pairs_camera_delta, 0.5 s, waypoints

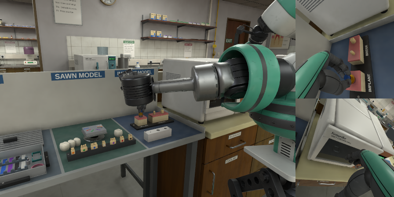R 454 -144 926, -2 97 24, -14 -24 96, 96, tips 15 -12 123, 21 106 124, 4 106 125, -13 107 122, -28 104 102. L -37 62 1045, -1 97 24, -52 20 -83, 6, tips 15 -35 124, 23 -55 125, 5 -57 125, -10 -43 56, -22 -41 51. Base. Camera 411, 2 -97 -24

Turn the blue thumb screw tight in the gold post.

R: position x=+1 y=+0 z=+0 rotation rx=+0.0 ry=+0.0 rz=+0.1 | L: position x=+2 y=-1 z=+0 rotation rx=+0.3 ry=-20.7 rz=-5.2 grip=+7 thumb thumb_x=+0 thumb_y=+4 thumb_z=+0 index index_x=+0 index_y=-3 index_z=+0 middle middle_x=+0 middle_y=-3 middle_z=+0 ring ring_x=+0 ring_y=+0 ring_z=+0 little little_x=+0 little_y=+0 little_z=+0 | base forward=+0 left=+0 turn_left=+0.0
